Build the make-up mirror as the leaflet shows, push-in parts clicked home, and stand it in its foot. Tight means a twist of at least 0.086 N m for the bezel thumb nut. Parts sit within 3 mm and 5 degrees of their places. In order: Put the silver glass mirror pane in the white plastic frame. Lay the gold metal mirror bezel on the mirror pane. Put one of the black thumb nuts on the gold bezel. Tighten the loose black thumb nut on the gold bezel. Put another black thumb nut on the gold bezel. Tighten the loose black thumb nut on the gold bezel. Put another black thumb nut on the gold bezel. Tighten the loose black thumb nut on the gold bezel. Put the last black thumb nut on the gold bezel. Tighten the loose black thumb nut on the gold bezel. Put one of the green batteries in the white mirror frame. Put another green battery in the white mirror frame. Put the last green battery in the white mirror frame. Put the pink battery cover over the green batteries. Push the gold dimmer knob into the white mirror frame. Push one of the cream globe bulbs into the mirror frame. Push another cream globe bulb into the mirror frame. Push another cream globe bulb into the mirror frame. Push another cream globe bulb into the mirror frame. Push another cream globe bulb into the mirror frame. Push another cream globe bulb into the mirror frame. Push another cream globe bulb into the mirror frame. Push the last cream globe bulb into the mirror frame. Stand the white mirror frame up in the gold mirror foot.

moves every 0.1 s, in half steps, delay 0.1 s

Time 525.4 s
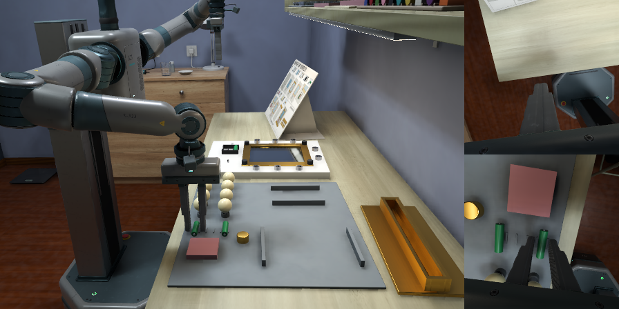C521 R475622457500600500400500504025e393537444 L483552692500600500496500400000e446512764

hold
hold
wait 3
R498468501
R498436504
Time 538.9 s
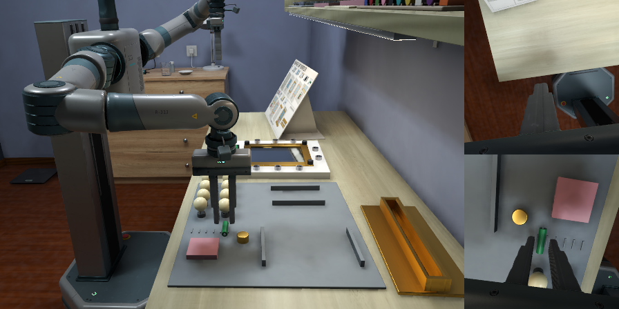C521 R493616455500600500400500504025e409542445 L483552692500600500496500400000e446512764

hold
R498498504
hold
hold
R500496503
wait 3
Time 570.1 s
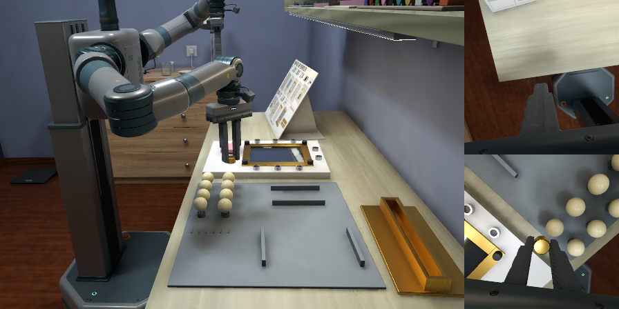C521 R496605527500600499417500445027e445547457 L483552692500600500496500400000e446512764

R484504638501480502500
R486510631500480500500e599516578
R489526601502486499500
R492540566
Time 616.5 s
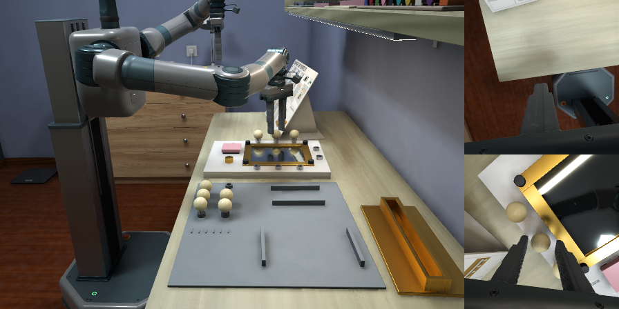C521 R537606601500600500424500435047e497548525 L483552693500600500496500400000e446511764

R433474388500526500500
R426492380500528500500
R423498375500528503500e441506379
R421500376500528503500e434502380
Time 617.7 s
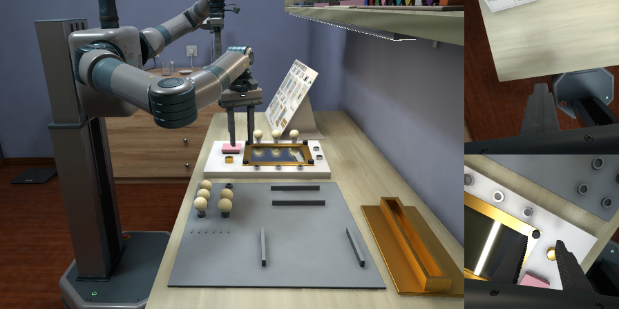C521 R503600544501600501403501474047e463547470 L483552692500600500496500400000e445511764

R422498378500528503500
R422500378500528500500
R422500378500528500500
R426502383498528501500
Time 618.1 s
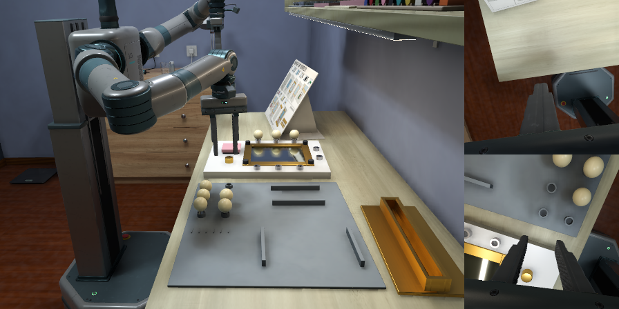C521 R491600524500600501400500490047e441545455 L483552692500600500496500400000e446511764

R433510392498526501500
R448528419498520501500
R467542447
R482538473
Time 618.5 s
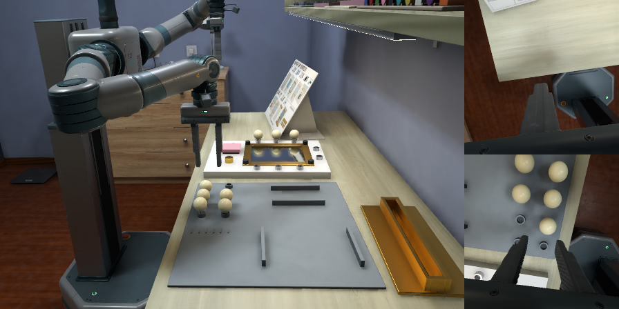C521 R480602506501600500400501505047e419541447 L482552692500600500496500400000e446511764

hold
hold
hold
hold
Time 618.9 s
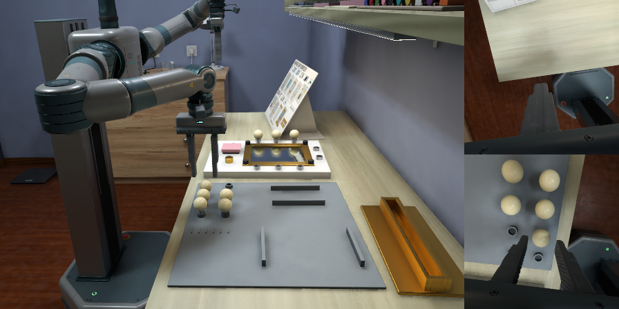C521 R478607502500600500400500507047e414541446 L483552692500600500496500400000e446511764

hold
R498498501
R500498503
hold
R500498503
hold
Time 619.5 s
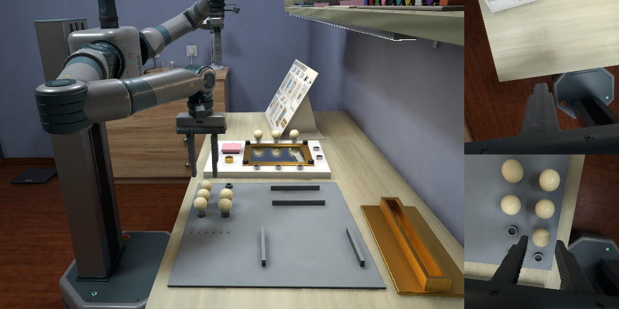C521 R478607503500600500400500507047e415542446 L483552692500600500496500400000e446511764

hold
R498518501500500500497
R500538500500500500497
R499552498
R499552498
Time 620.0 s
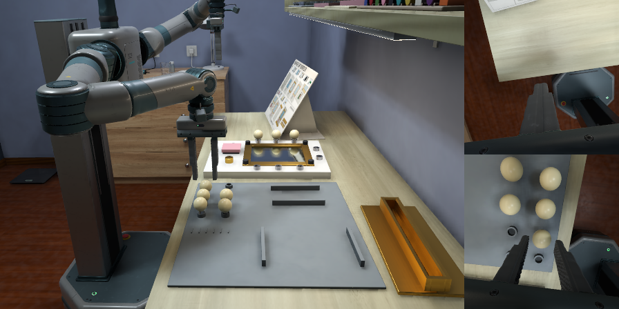C521 R479611503500600500400500507044e415542446 L483552692500600500496500400000e446511764

R497536500
hold
hold
R498500501
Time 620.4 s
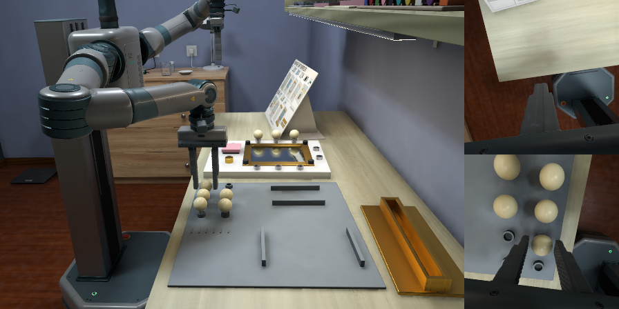C521 R479617502500600500400500507044e415544446 L483552692500600500496500400000e446511764

R498500501500500500481
hold
hold
hold
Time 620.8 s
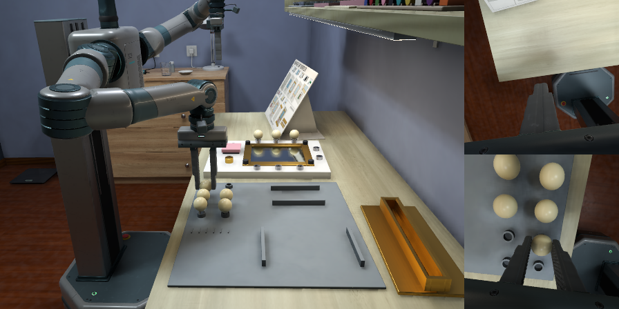C521 R479617503500600500400500507034e415544446 L483552692500600500496500400000e446511764

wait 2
R498466501
R502434503
R519406515e531480504
R541402534e565486513
R569428558e607500529
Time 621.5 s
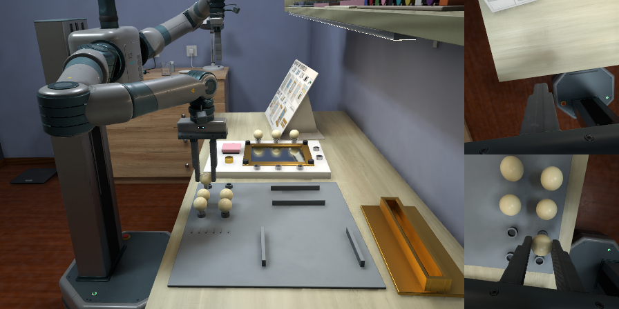C521 R479609503500600500400500507034e416542446 L483552692500600500496500400000e446511764

R594460577e637510544
R608484589e650520559
R613494593e648520569
R613496595e641518576
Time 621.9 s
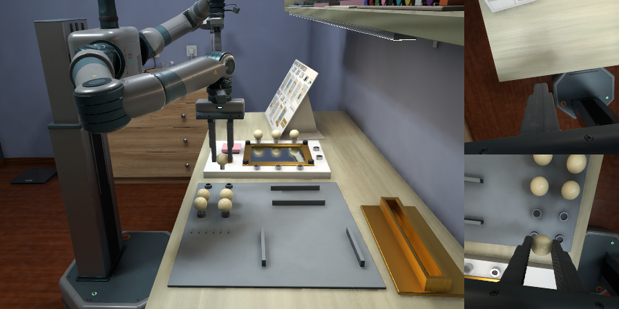C521 R493600514499600500400499507034e435543453 L483552692500600500496500400000e446511764

R613496595
R613498595
R614498594
R614498594
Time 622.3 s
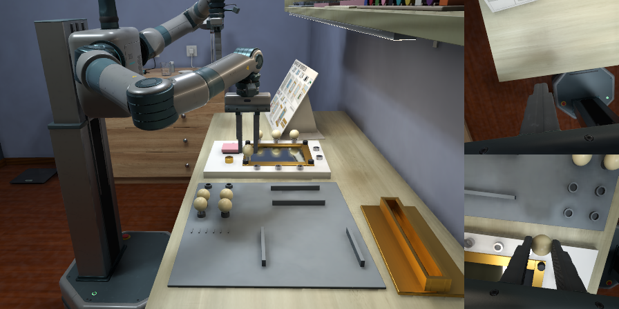C521 R512600530499600500400499507034e458546466 L483552692500600500496500400000e446511764

R614498594
R614498594
R613498593
R613498593
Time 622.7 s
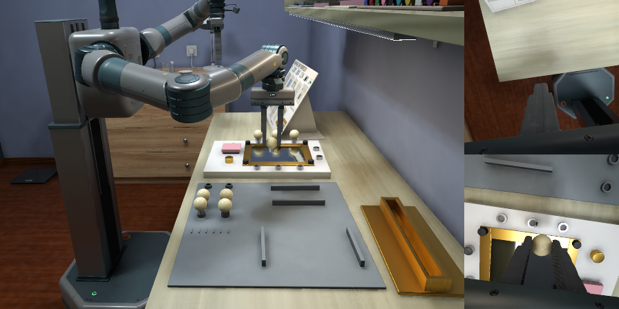C521 R531600545499600500400499507034e475546483 L483552692500600500496500400000e446511764

R613498593e579486624
R614498594
R616498593
R615502591
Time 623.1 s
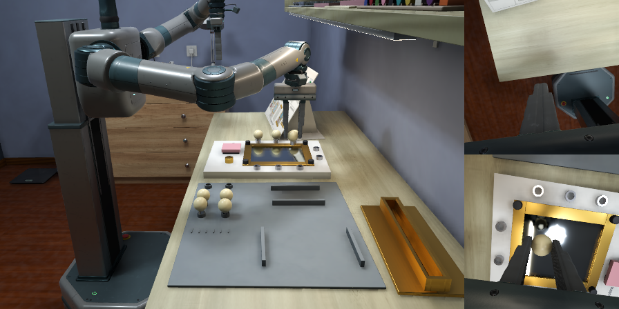C521 R549600561499600500400499507034e489544503 L483552692500600500496500400000e446511764

R608508586
R585528566
R557544542
R528540517
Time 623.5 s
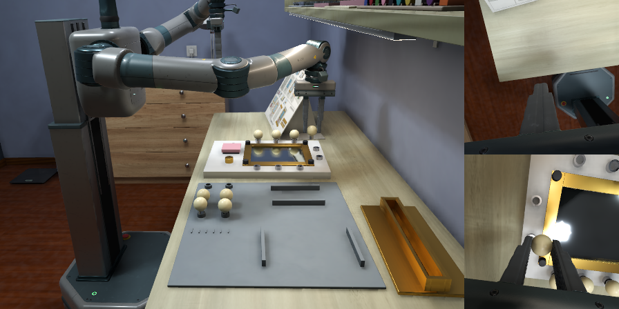C521 R567601576498600500400498507034e498542527 L483552693500600500496500400000e446511764

R510524503
hold
hold
hold
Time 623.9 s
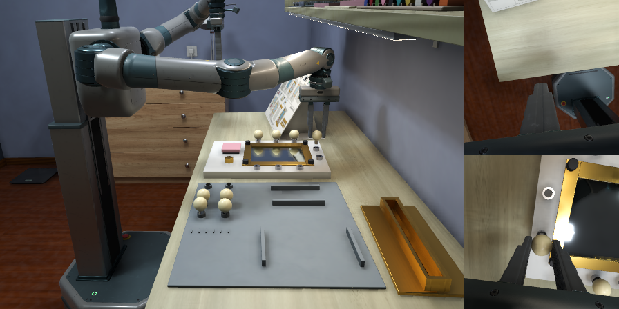C521 R571606578500600500400500507034e499544532 L483552692500600500496500400000e446511764

hold
hold
R498498497
R496498495
hold
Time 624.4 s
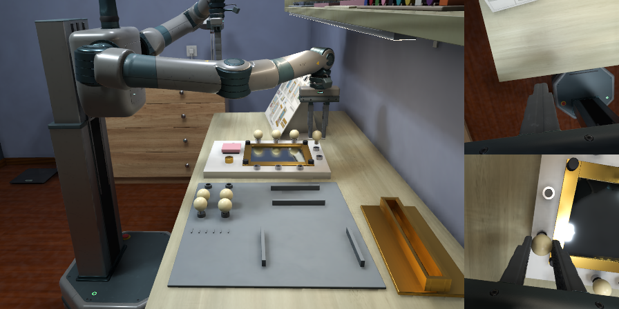C521 R571606578500600500400500507034e499544532 L483552692500600500496500400000e445511764

hold
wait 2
R497506500
R497514500
R497518500
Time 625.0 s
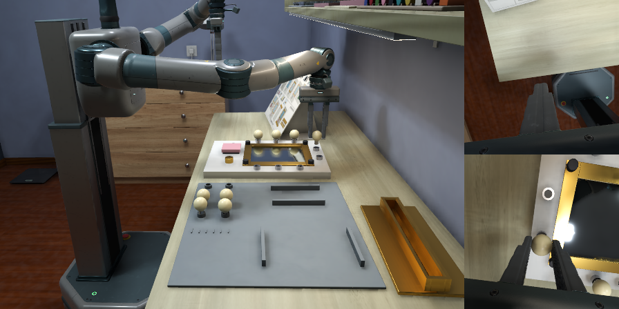C521 R571607578500600500400500507034e499545532 L483552692500600500496500400000e446511764

R499518498
R499518498
R499518498
hold
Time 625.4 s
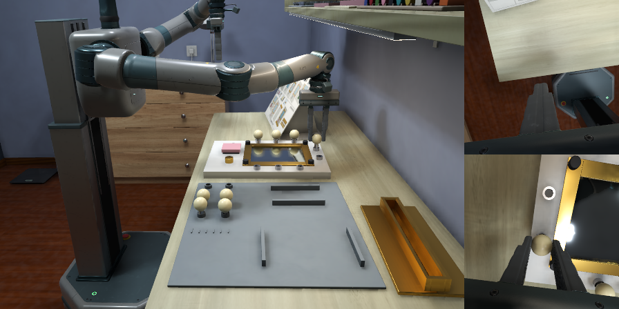C521 R571610578500600500400500507034e499546532 L483552692500600500496500400000e446511764

R496506498
hold
R496498498502500499500
R499498498
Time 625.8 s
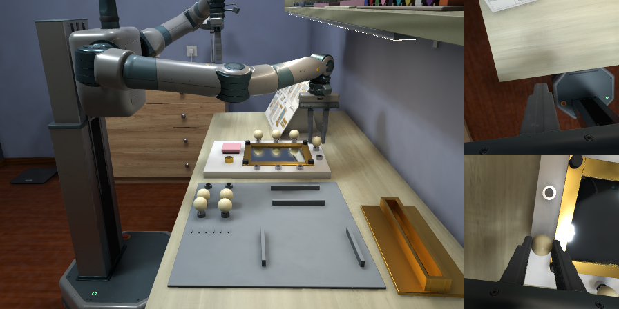C521 R571612578500600500400500507034e499548532 L483552692500600500496500400000e446511764

hold
R497502500
R497506500
R496512498
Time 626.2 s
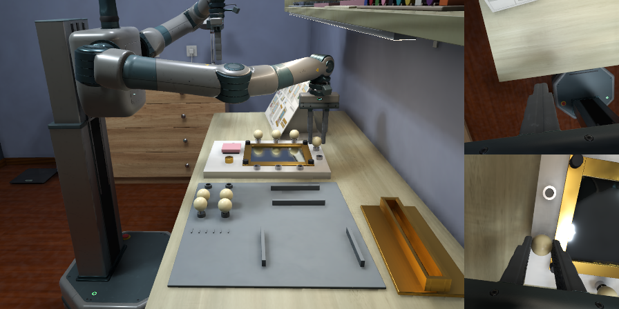C521 R571612578500600500400500507034e498548532 L483552692500600500496500400000e446511764

R498516497
R498522497
R498528497
R499532498
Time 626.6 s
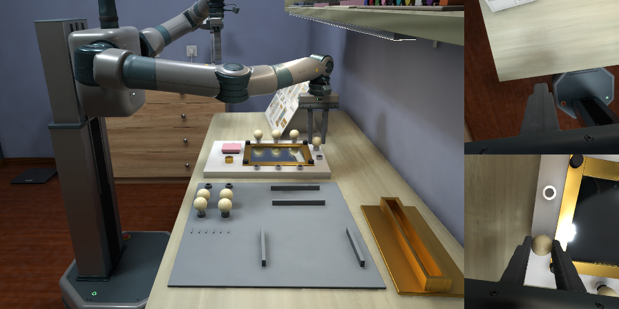C521 R571612578501600500400501507034e498548532 L482552692500600500496500400000e446511764

hold
hold
hold
R499506498
R499510498
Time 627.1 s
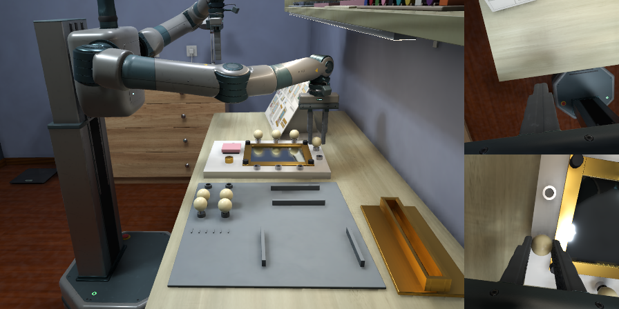C521 R571612578500600500400500507034e499548533 L482552692500600500496500400000e446511764

hold
R497510500500500500513
hold
hold
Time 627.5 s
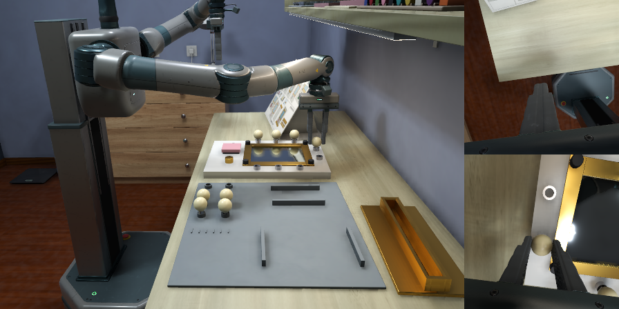C521 R571613578500600500400500507047e498549532 L483552692500600500496500400000e446511764

hold
hold
hold
R498498497
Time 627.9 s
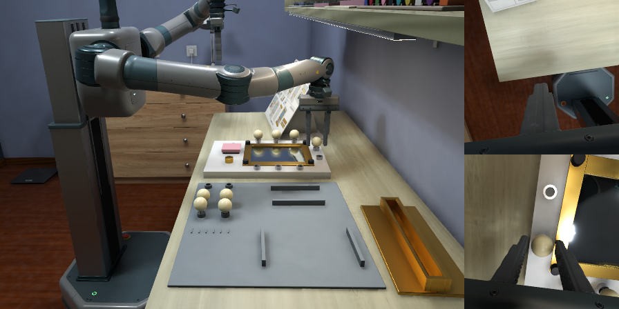C521 R571614578500600500400500507047e498549532 L483552692500600500496500400000e445511764

hold
hold
hold
R496468498
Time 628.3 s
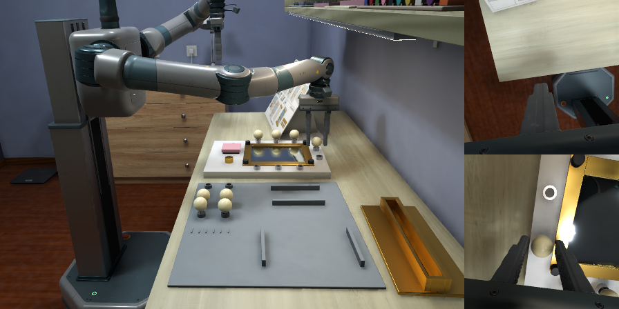C521 R571614578500600500400500507047e498549532 L483552692500600500496500400000e446511764

R492438493
R473420471500504500500
R449424443500510500500
R425450414500514500500
